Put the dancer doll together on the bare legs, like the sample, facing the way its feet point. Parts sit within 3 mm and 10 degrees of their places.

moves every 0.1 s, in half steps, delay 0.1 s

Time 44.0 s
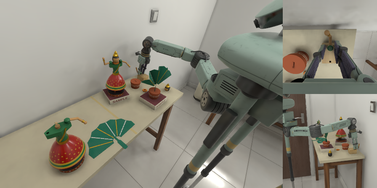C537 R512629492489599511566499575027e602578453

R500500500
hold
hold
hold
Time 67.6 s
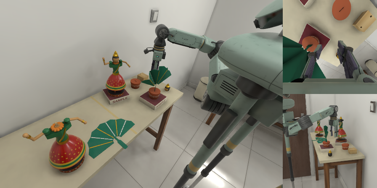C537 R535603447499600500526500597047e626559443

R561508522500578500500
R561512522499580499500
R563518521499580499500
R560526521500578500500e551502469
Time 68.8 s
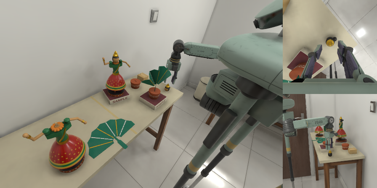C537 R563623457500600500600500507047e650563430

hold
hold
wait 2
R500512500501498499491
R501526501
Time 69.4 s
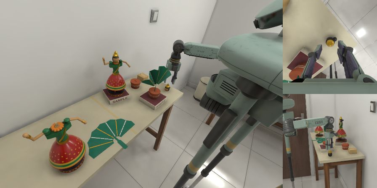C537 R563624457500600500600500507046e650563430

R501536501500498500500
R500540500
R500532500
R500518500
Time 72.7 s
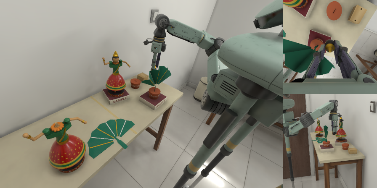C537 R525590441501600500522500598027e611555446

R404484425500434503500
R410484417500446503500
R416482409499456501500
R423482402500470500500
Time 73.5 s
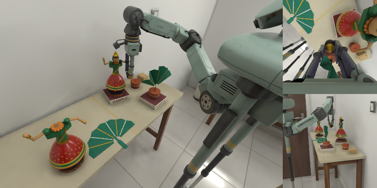C537 R490582401500600501470499596027e568546439

R441484392e411482448
R438482391e400504448
R439482393e400510442
R439484390500498500500e408500430
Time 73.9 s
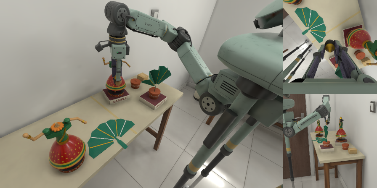C537 R477578378501600500470500595027e547546427

R439484393501498501500
R439482390500498503500
R438482391
R436482390
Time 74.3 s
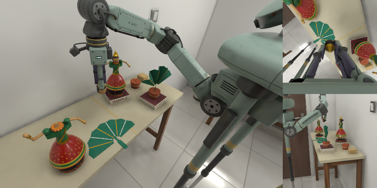C537 R464575354501600500468500595027e530543407

R438484391
R439484393500498503500
R439486393
R440492397
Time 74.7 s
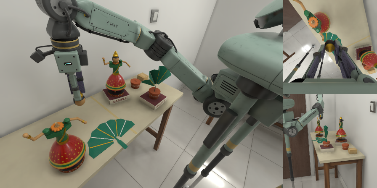C537 R451571331501600500467500595027e519544380

R447500413
R463510439500498503500
R479516468
R489512491
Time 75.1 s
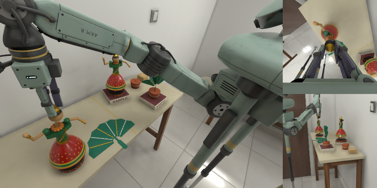C537 R443573317500600500466500594027e515547358

hold
hold
hold
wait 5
R500504500
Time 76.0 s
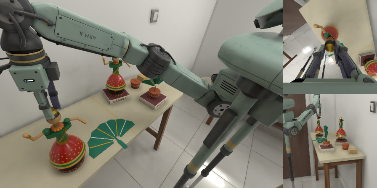C537 R443573317499600500467500594027e515548358

R500508500500502500500
R500510500
R500510500
R500514500
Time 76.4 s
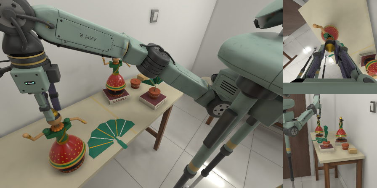C537 R443575317499600500467500595027e515548360

R500516500
R500516500
R500512500
R500508500
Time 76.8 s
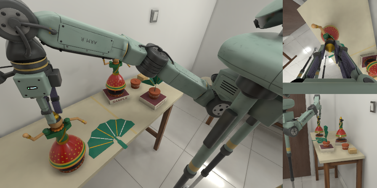C537 R443578317499600500467500595027e514549363

hold
hold
R500502500500500500511
hold
hold
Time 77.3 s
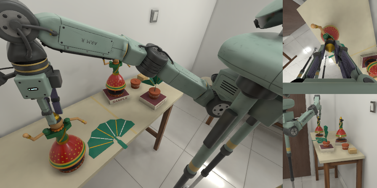C537 R443579317499600500467500595029e514549363

hold
hold
hold
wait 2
R500478500
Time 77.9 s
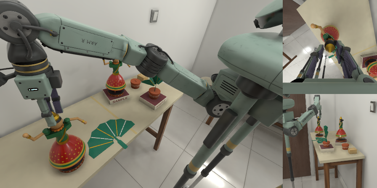C537 R443579317499600500467500595038e514549363

R504456502500500500532
R525440507
R549444515
R573462525
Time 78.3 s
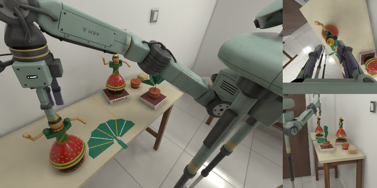C537 R448568318499600500467500595053e517544364

R585486527
R574498524
R553502516
R529502508
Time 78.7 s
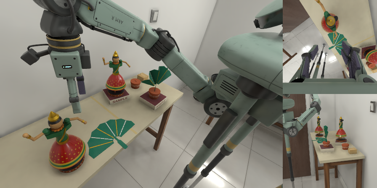C537 R463566323498600500467499595070e522539383

hold
hold
hold
hold
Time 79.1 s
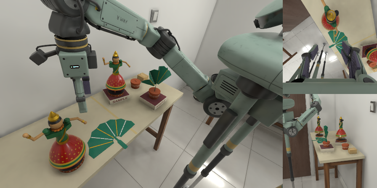C537 R464566323499600500467500595070e522539384

hold
hold
hold
hold
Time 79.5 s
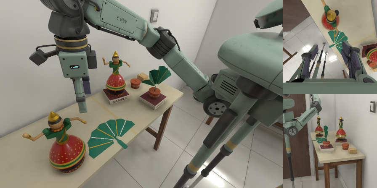C537 R464566323499600500467500595070e522539384

hold
hold
hold
hold
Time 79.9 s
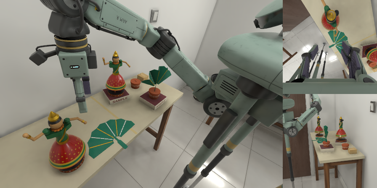C537 R464566323499600500467500595070e522539384

done
